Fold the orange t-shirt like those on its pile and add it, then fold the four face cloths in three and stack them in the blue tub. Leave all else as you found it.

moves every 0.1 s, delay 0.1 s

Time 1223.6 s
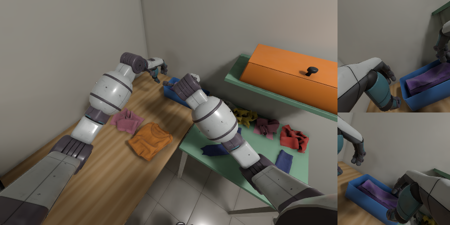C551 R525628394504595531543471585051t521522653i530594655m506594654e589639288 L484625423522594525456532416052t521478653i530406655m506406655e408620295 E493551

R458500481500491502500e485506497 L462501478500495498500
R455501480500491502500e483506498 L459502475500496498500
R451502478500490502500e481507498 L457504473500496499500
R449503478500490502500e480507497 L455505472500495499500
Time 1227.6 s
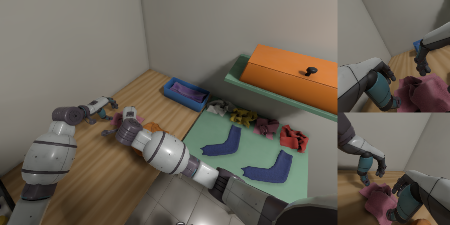C551 R444655362479594528497471596051t521522653i530594655m506594654e557650278 L415655376521594525479530407052t521478653i530406655m506406655e386641231 E493551

Li500483500m500486500
Li499487501m500482502
Li501482500m500482502
Li501482498m500482500
Li501482497m500481499
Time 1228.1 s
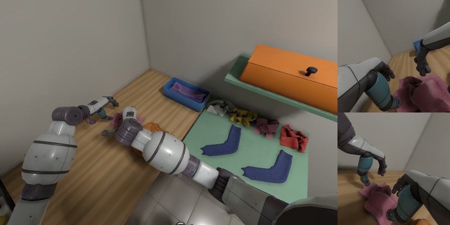C551 R444655362479594528497471596051t521522653i530594655m506594654e557650278 L415655376521594525479530407071t521478653i530388655m506387657e386641231 E493551

Li501482496m500481498
Li501485496m500481497
Li501488496m500481495
Li501491497m500485496
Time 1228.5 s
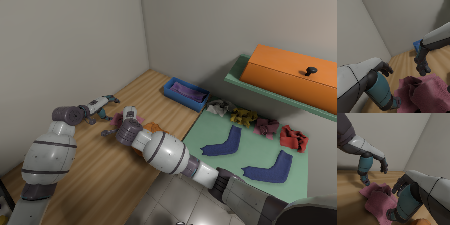C551 R444655362479594528497471596051t521522653i530594655m506594654e557650278 L415655376521594525479530407094t521478653i531366651m506362654e386641231 E493551

Li500493497m500489497
Li500495498
Li500495498
Ri500510500m500510500 Li500497499
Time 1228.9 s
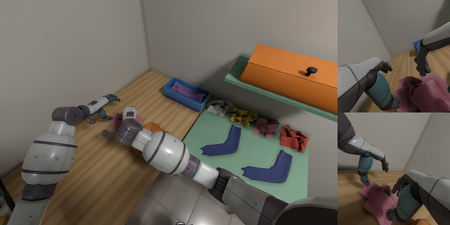C551 R444655362479594528497471596051t521522653i530594655m506594654e557650278 L415655376521594525479530407106t521478653i532356647m506348650e386641231 E493551

Ri500518500m500518502 Li500497499
Ri500518500m500518502 Li500498499
Ri501518498m500518500
Ri501518497m500519499
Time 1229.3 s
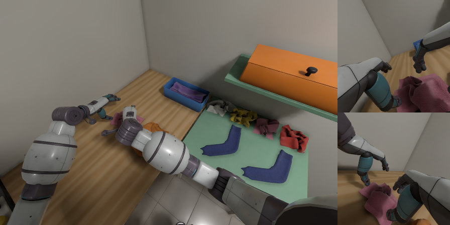C551 R444655362479594528497471596072t521522653i530614654m506614656e557650278 L415655376521594525479530407107t521478653i532354646m506348650e386641231 E493551

Ri501518496m500519498
Ri501513497m500519497
Ri501510498m500518496
Ri500507498m500514496
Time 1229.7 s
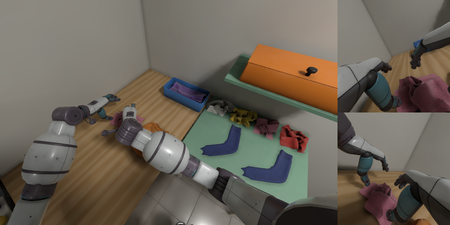C551 R444655362479594528497471596094t521522653i531634650m506639653e557650278 L415655376521594525479530407107t521478653i532354646m506348650e386641231 E493551

Ri500506498m500510498
Ri500507497m500507499
hold
Ri500504499m500502500
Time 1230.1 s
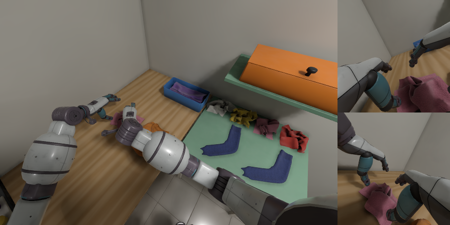C551 R444655362479594528497471596104t521522653i532643647m506651651e557650278 L415655376521594525479530407107t521478653i532354646m506348650e386641231 E493551

R500501500i500503499
R500503500i500504498 L500503500
R500506500 L500506500499500500500
R501510501499500500500 L501510500
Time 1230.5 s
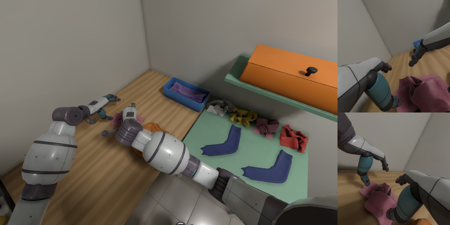C551 R444656362479594528497471596105t521522653i532645647m505652651e558650277 L415656376521595525479529407107t521478653i532354646m506348650e386641231 E493551

R501512501 L501513501499500501500
R501515501498500500500 L501516501498500501500
R501515501498500500500 L501517502498500500500
R501515501498500500500 L501516502498500500500
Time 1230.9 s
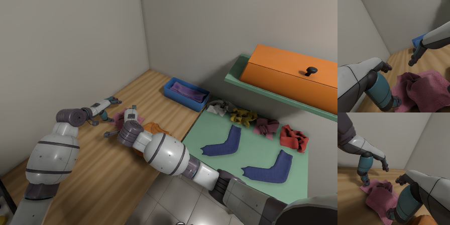C551 R444662362479594526497473596105t521522653i532645647m505652651e558651276 L416662377520595523479527406107t521478653i532354646m506348650e387642231 E493551

R501514501 L501514501
R501510501499500500500e503500500 L501510500499500501500
R501507501e503500502 L501508500
R501504500499500500500
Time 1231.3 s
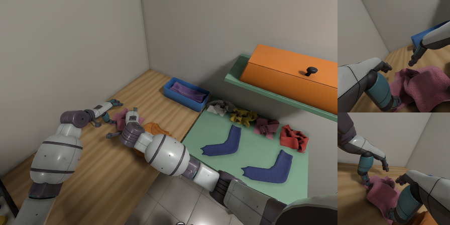C551 R445666363479595524497475597105t521522653i532645647m505651651e559651276 L416666377520596521479525406106t521478653i532354646m506348650e388642232 E493551

R500504500 L500505500
L500505501
hold
hold
R498503498501501499500 L496505499500500500500
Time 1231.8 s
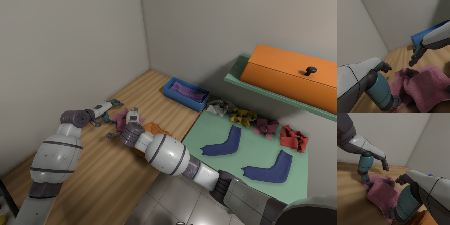C551 R445666362479595523497476597104t522524653i532645647m505651651e559651276 L416666377520596521479525405106t521477653i532354646m506348650e387642232 E493551

R496503495500503499500 L491504496500501501500
R494503492500504498500 L486504494
R492502490500505497500 L483504492501501502500
R490502487500506496500 L479503490501501502500
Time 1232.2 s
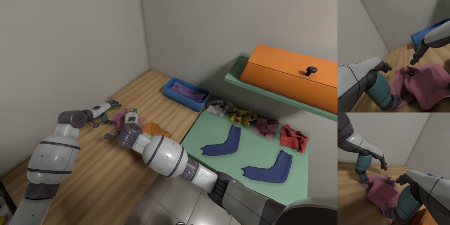C551 R443666360482596523501476597102t521526653i532645647m505651651e554652273 L412667375519596520478524406102t523474653i532354646m506348650e384640229 E493551

R489502485499507496500 L475503489501502503500
R488502483499507496500 L473503488500502503500e486492487
R487502482499508496500 L472503487500502504500e486491486
R488502482499508495500 L473503487500502503500e486490486
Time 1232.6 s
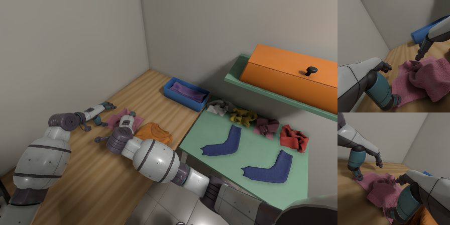C551 R440666353489597523509478597102t521526653i531645647m505651651e544653270 L403667370515597520475523406102t523473653i532354646m506348650e378636224 E493551

R488502484499508495500 L474503488500502503500
R490502486500507496500e482498500 L477504489500502503500
R492502488500505497500e488497506 L481504491500502503500
R494502491499504497500e492496509 L485503493
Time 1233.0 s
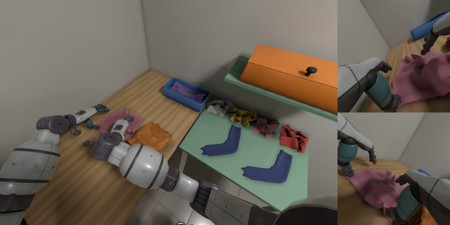C551 R436666347496597523518478596102t521526653i531645647m505651651e537652269 L393667366511597520471522407102t523474653i532354646m506348650e373633220 E493551

R494502493499503498500e493496508 L488503495500501501500
Re496497505 L492504497
R498502498500501499500
hold
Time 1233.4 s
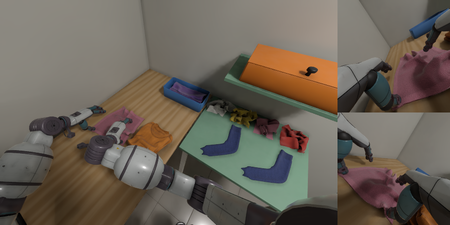C551 R434666345499597522521478595102t521526653i532645647m505651651e535651271 L389667364510598520469522407102t523474653i532354646m506348650e371631219 E493551

R500502500 L499503500
hold
Le511509499
Le521517501
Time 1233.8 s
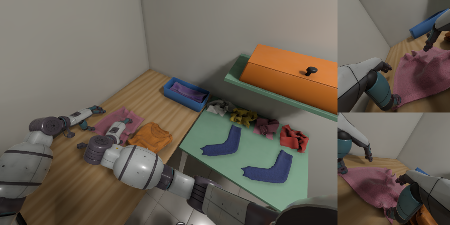C551 R434666345500598522521478595103t521525653i532646647m505651651e535651271 L389667364510598519469522407103t523474653i532354646m506348650e372632219 E493551

Le527521503
Le527520504
L500504500e526518504
Le517511502
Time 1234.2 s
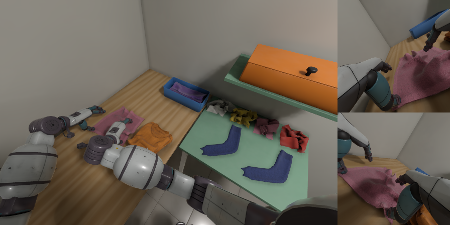C551 R434666344500598522521479595103t521525653i532646646m505651651e534651271 L389667364510598520469522407103t522474653i532354646m506348650e383640221 E493551

hold
hold
hold
hold
